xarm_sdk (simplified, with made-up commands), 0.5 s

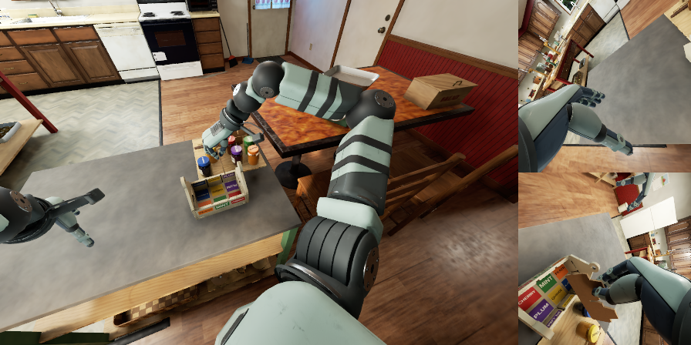R 465 -299 263, 22 -13 -97, 46 89 -2, 0, tips 14 33 105, 21 44 106, 6 44 105, -9 36 48. L 498 48 281, 0 0 -100, -100 0 0, 81, tips 13 10 103, 18 -89 104, 3 -89 105, -11 -90 102. Base. Head -50 48. Camera 103 -63 640, 43 -51 -74, -77 -64 0
right.set_servo_cartesian([464.9, -299.3, 262.6, -179.0, 14.8, 152.9])
right.set_gripper_position(0)
right.move_thumb(13.6, 32.9, 104.8)
right.move_index(20.5, 44.3, 106.0)
right.move_middle(5.8, 44.1, 105.4)
right.move_ring(-8.6, 35.7, 47.8)
left.set_servo_cartesian([497.6, 48.2, 280.8, 179.9, 0.1, -90.0])
left.set_gripper_position(850)
left.move_thumb(12.6, 10.3, 103.3)
left.move_index(17.8, -89.0, 104.3)
left.move_middle(3.4, -89.5, 105.3)
left.move_ring(-10.6, -90.1, 102.1)
base.move(0.0, 0.0, 0.0)
head.move(-50.0, 48.0)

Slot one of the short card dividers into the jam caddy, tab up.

right.set_servo_cartesian([464.3, -300.9, 210.0, -180.7, 16.5, 153.9])
right.set_gripper_position(5)
right.move_thumb(13.9, 43.0, 100.9)
right.move_index(19.1, 39.1, 104.2)
right.move_middle(5.4, 39.8, 103.0)
right.move_ring(-8.6, 35.7, 47.7)
left.set_servo_cartesian([498.6, 48.5, 280.2, 179.8, 0.1, -90.0])
base.move(-0.1, 0.0, 0.0)
